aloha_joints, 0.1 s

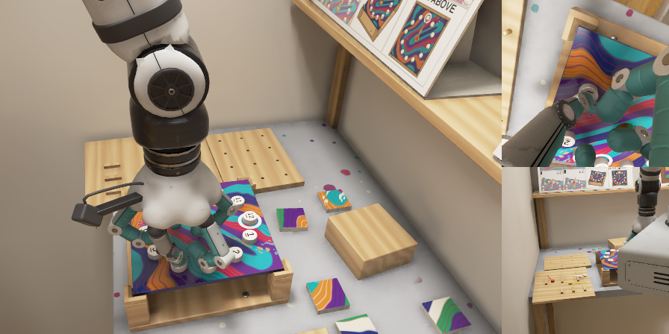R joints 55 26 133 0 21 -57, 272 -303 90, 0 0 -100, 100 2 0, 20, tips 0 0 147, 26 -8 109, 16 22 108, -16 22 108, -26 -9 109. Torso joints 786. Base. Camera -54 -497 510, 77 25 -59, 34 -94 5
[0.962, 0.448, 2.327, 0.004, 0.366, -0.990, 0.13, 0.000, 0.000, 0.147, 0.026, -0.008, 0.109, 0.016, 0.022, 0.108, -0.016, 0.022, 0.108, -0.026, -0.009, 0.109, 0.786, 0.000, 0.000, 0.000]

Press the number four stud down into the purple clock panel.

[0.975, 0.460, 2.269, 0.003, 0.411, -1.002, 0.14, 0.000, -0.002, 0.148, 0.026, -0.008, 0.109, 0.016, 0.021, 0.108, -0.016, 0.022, 0.109, -0.026, -0.009, 0.108, 0.787, 0.000, 0.000, 0.000]
